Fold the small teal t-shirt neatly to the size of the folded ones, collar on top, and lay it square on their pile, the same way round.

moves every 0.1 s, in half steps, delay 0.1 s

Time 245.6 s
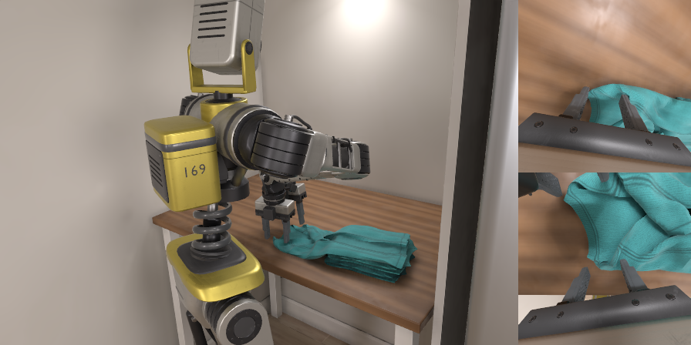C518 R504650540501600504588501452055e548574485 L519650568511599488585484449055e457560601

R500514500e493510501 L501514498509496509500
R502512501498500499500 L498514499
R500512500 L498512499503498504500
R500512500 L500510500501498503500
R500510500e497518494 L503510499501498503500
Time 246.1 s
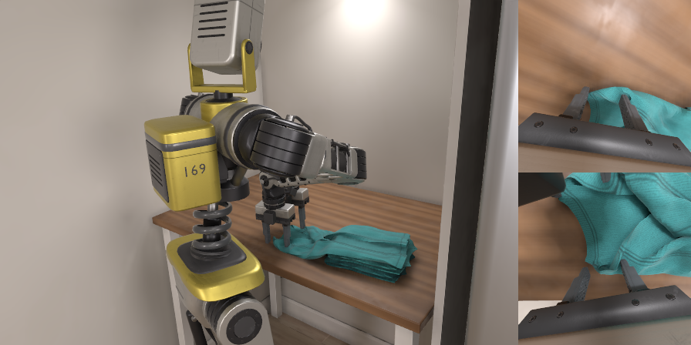C518 R504654540502600503588499452055e547576485 L519653567505600493587492451055e462562600

R500510500e496524491 L500510500501498503500
R500508500e495520493 L500508500503498504500
R500506500 L500504500
hold
R500504500
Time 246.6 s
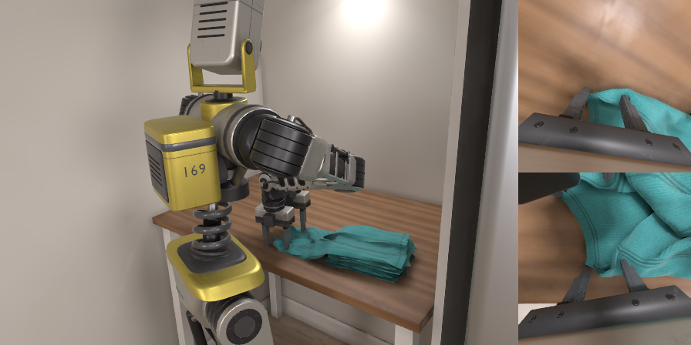C518 R504655540503600503588499452055e546579484 L519655567503600495588495453055e464563600

hold
R500504500501500503495 L500502500500500500495
R504504497 L503502499
R506504497502500501495 L506502497499500502495
R507504495500500500500 L507502495
R507504495500500500495 L508502498502500501495
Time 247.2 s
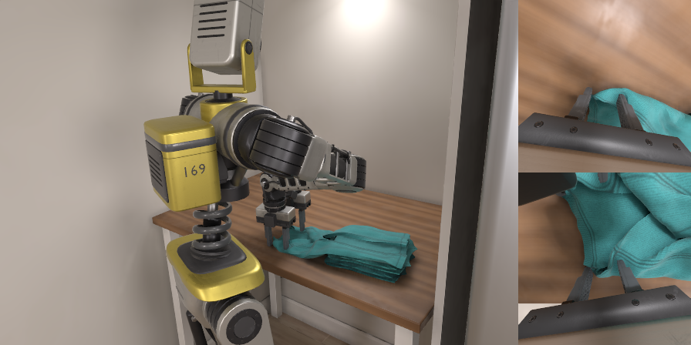C518 R505655539502600503588500452045e547579483 L520655567503600494588495453045e465563600

R509504496 L508502498
R509504496499500502495 L506502497500500500495
R509504496 L506502497
R506504497500500500495 L506502497501502503495
R506504497 L506502497
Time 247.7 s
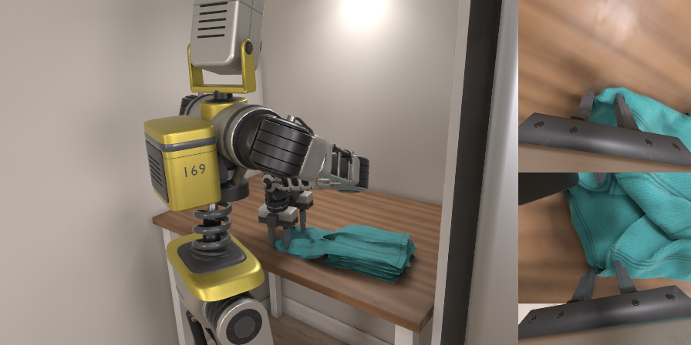C518 R507655538502600503588500452030e548579482 L522655566502600495588496452030e467563599

R506504497500500500495 L506504497502500501495
R507504495 L506504497
R506504497500500500494 L504502497499500502495
R508504498 L505504498
R506504497500500500495 L505504498501500503494
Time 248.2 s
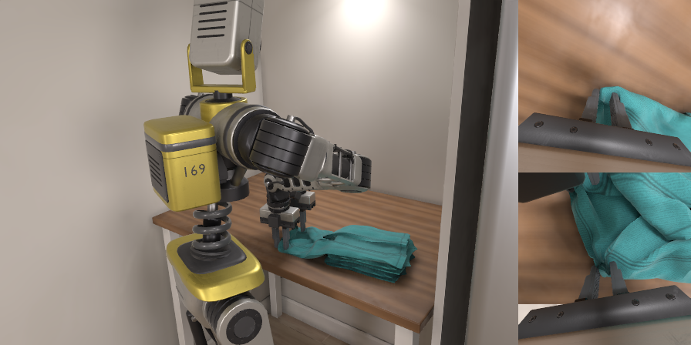C518 R508655538502600503588500452020e550579482 L523655565501600495588497452020e468564599

R506504497
R506506497500500500495 L503504499500500500495
R506504497 L504504497500500500500
R506504497
L501504498501500503497
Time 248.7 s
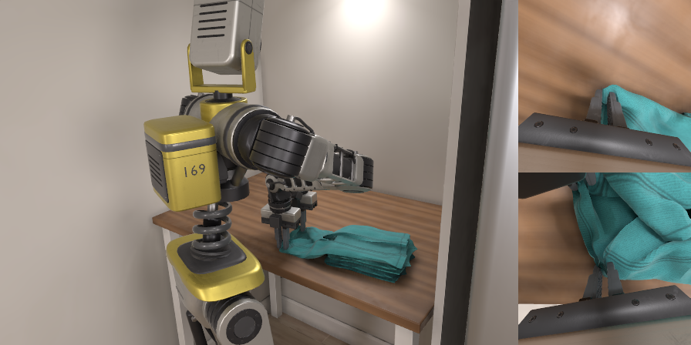C518 R509655537502600503588500452011e551579481 L524655565501600496588498452011e470564599

hold
L500504500500500500503
R503504499498500499495 L500504500500500500495
R504504497498500499495 L500504500500500500495
L501504498
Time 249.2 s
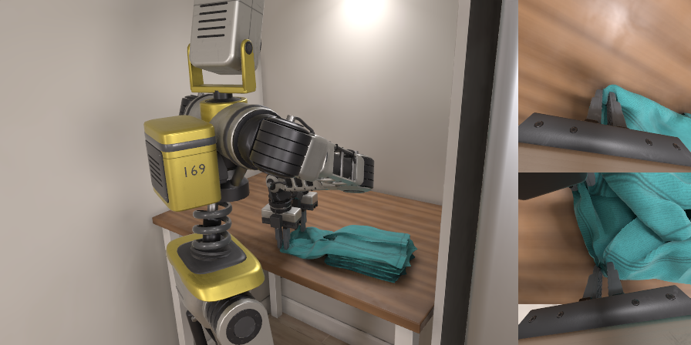C518 R509655537502600503588500452006e550579481 L524655565500600496588498452005e470564599

hold
hold
R503506499500500500490 L500504500500500500490
hold
hold
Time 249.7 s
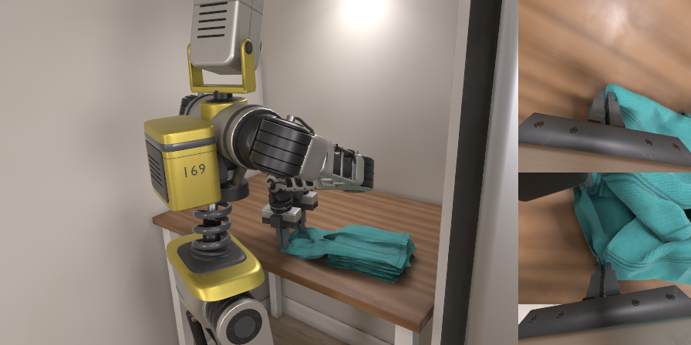C518 R509655537502600503588500452005e551579481 L524655565500600497588498452005e470564599

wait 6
R504498497 L500498500
R504492497 L501492498
R501488498 L501488498502500501500
R498484499 L501484498
R499482497 L501482498502500501500
